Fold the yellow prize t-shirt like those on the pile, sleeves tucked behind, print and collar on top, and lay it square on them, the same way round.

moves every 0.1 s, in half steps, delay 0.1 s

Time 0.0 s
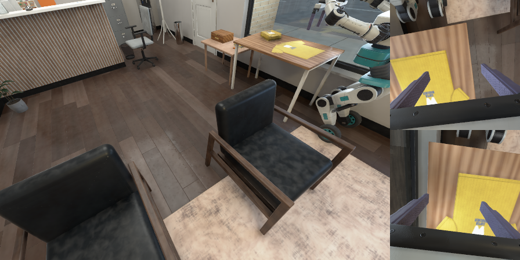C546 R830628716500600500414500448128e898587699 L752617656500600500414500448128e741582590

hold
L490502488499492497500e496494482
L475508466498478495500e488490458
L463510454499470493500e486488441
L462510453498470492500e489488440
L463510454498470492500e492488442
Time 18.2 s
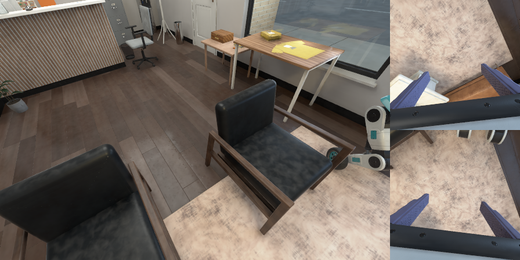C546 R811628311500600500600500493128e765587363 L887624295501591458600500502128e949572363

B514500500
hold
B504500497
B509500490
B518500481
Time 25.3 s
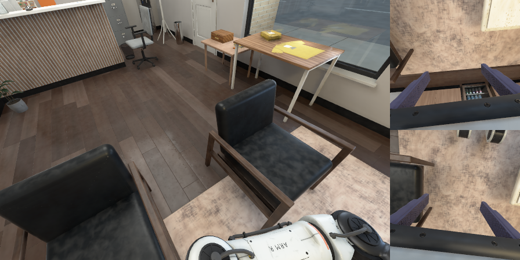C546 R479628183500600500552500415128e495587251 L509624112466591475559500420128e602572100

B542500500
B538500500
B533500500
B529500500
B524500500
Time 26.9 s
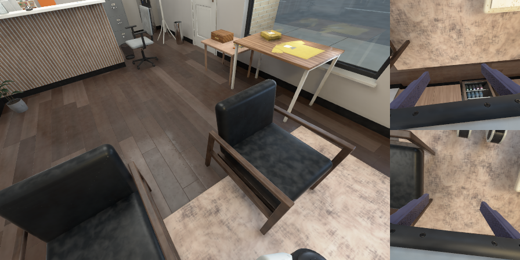C546 R455628169500600500552500415128e472587237 L486624097466591475559500420128e578572086

B515500500
B520500500
B525500500
B531500500
B536500500
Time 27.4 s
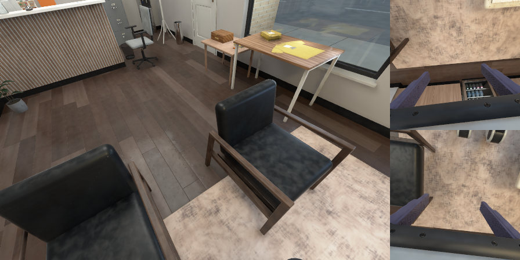C546 R447628163500600500552500415128e461587231 L477624092466590475559500420128e568572080

B540500500
B545500500
B549500500
B553500500
B557500500
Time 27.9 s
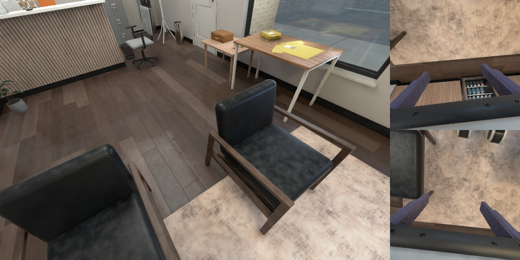C546 R426628151500600500552500415128e440587217 L456624079466591475559500420128e546572067

B560500500
B563500500
B566500500
B568500500
B570500500
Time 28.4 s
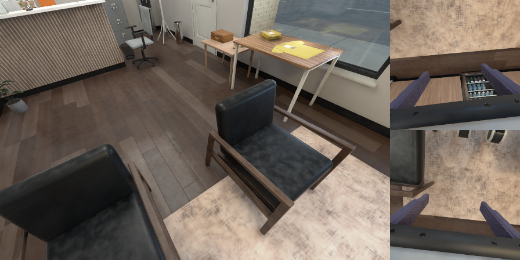C546 R396628133500600500552500415128e409587199 L427624061466591475559500420128e516572048

B571500500
B572500500
B573500500
B573500500
B573500500
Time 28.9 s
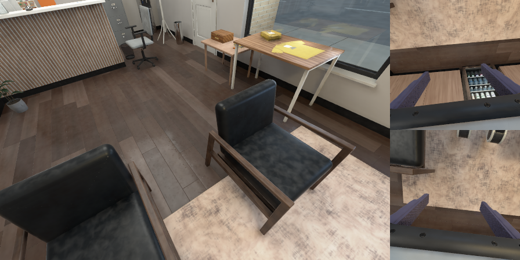C546 R362628112500600500552500415128e375587178 L393624041466591475559500420128e482572027

B572500500
B571500500
B570500500
B568500500
B566500501
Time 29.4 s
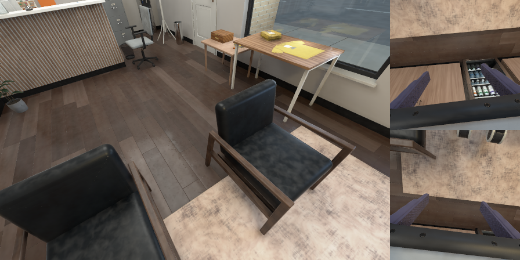C546 R328628091500600500552500415128e342587158 L359624020466591475559500420128e448572007

B563500501
B560500500
B556500499
B553500500
B549500500
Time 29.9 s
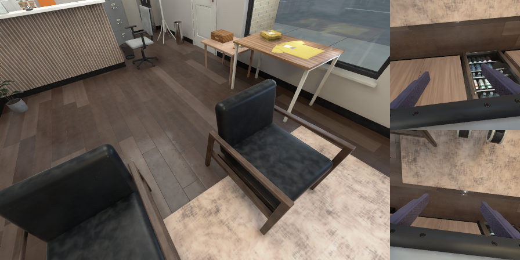C546 R300628074500600500552500415128e314587141 L331624003466591475559500420128e421572000

B545500500
B540500500
B535500500
B530500500
B525500500
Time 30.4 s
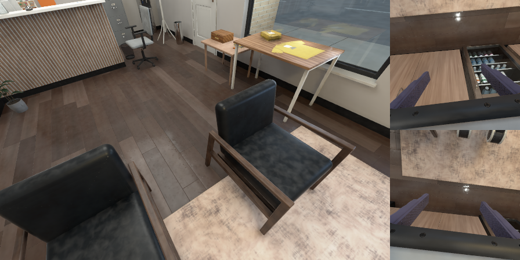C546 R281628062500600500552500415128e296587130 L311624000466591475559500420128e402572000

B520500500
B514500500
B509500500
hold
B503500497
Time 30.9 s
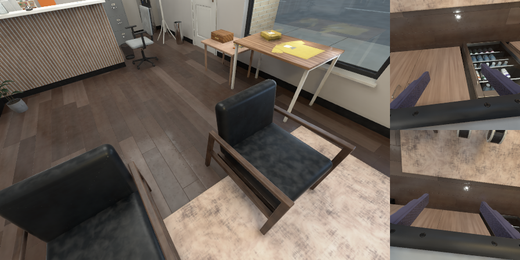C546 R273628058500600500552500415128e290587126 L304624000466591475559500420128e396572000

B507500491
B512500483
B518500476
R499500502 L499500502 B523500470
B527499464
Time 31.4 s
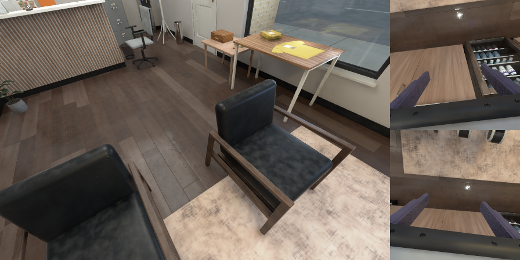C546 R266628062500600500547500412128e286587130 L293624000464590477555500416128e381572000

L497502501 B531499458
B536498452
B540498447
R499502502 B543498442
L499500502 B547497437
